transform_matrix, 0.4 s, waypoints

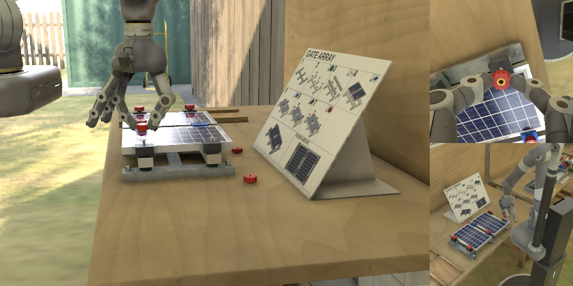R 383 -18 132, 0 -1 -100, -97 23 0, 22, tips 0 -24 176, 30 105 172, 0 21 178, -30 100 174. Base. Camera 555 -1069 348, -2 97 -25, 100 1 -1
matrix: -0.227 -0.974 -0.001 0.383 -0.974 0.227 -0.006 -0.018 0.006 0.000 -1.000 0.132; gripper: 0.022; thumb: 0.000 -0.024 0.176; index: 0.030 0.105 0.172; middle: 0.000 0.021 0.178; ring: -0.030 0.100 0.174
base: 0.000 0.000 0.000

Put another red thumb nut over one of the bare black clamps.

matrix: -0.208 -0.978 -0.002 0.382 -0.978 0.208 0.002 -0.015 -0.001 0.002 -1.000 0.132; gripper: 0.007; thumb: 0.000 -0.019 0.175; middle: 0.000 0.015 0.175; ring: -0.030 0.101 0.173
